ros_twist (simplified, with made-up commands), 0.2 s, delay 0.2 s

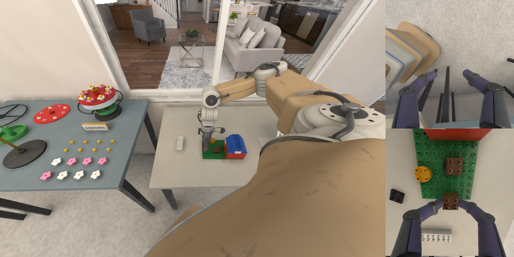R 332 -371 52, 1 0 -100, -72 69 -1, 25, tips 0 -19 145, 0 22 146. L 277 342 133, 0 0 -100, 73 68 0, 51, tips 0 34 146, 0 -33 146. Base. Head -42 48. Camera 80 -53 639, 49 -45 -75, -67 -74 0

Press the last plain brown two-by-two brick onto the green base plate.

right_twist: {linear: {x: -0.001, y: 0.001, z: -0.003}, angular: {x: 0.01, y: 0.01, z: 0.02}}
right_gripper: {position: 0.010}
right_thumb: {thumb_x: 0.000, thumb_y: 0.000, thumb_z: 0.000}
right_index: {index_x: 0.000, index_y: 0.000, index_z: 0.000}
left_twist: {linear: {x: 0.000, y: 0.000, z: 0.000}, angular: {x: 0.00, y: 0.00, z: 0.00}}
left_gripper: {position: 0.052}
left_thumb: {thumb_x: 0.000, thumb_y: 0.000, thumb_z: 0.000}
left_index: {index_x: 0.000, index_y: 0.000, index_z: 0.000}
cmd_vel: {linear: {x: 0.000, y: 0.000}, angular: {z: 0.00}}
head: {pan: 0.00, tilt: 0.00}
